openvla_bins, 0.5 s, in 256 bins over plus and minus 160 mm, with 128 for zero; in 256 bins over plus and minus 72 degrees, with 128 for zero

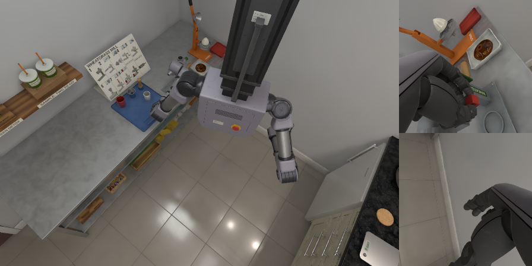R 540 29 1632, 24 65 73, -1 -74 67, 96, tips 15 -12 123, 26 105 124, 5 106 125, -16 106 122, -40 102 103. L -134 -429 1710, -24 31 92, -49 78 -39, 9, tips 16 -35 124, 22 -64 126, 5 -55 125, -12 -43 56, -28 -40 51. Base. Camera 1475, 7 -46 -88

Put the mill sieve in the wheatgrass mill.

128 128 128 128 128 128 255 128 128 128 128 128 128 128 128 128 128 128 128 128 128 128 128 128 128 128 128 128 88 128 139 128 129 119 127 128 115 128 128 130 133 129 130 133 128 128 128
